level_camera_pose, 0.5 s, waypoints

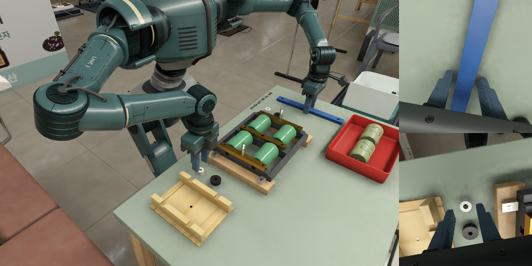R 0 556 561, 0 100 0, 60 0 80, 34. L 418 585 886, 0 100 0, -65 0 -76, 40. Base. Camera 600, 0 62 78, 100 1 0
R500639390500600500560500580034 L605646472500600500435500424040 B500500500

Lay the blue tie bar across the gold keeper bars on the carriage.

L605646472501600500435500424020
